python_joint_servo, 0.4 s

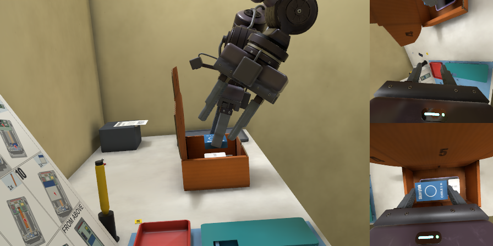R joints 5 43 -55 107 -20 -62 84, 366 -141 93, 34 0 -94, -2 -100 0, 79. L joints 70 18 -123 110 -54 -67 65, 371 49 160, 59 -1 -81, -76 35 -55, 48. Torso joints 943. Base. Camera 417 639 278, 2 -98 -19, -100 0 -8
right.servo_j([0.091, 0.742, -0.963, 1.863, -0.344, -1.079, 1.459])
right.gripper.move(0.079)
left.servo_j([1.216, 0.316, -2.144, 1.918, -0.949, -1.167, 1.128])
left.gripper.move(0.048)
torso.move(0.943)
base.move(0.000, 0.000, 0.000)

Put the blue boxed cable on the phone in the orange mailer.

right.servo_j([0.160, 0.696, -1.118, 1.684, -0.177, -0.976, 1.394])
right.gripper.move(0.074)
left.servo_j([1.216, 0.315, -2.145, 1.918, -0.948, -1.168, 1.128])
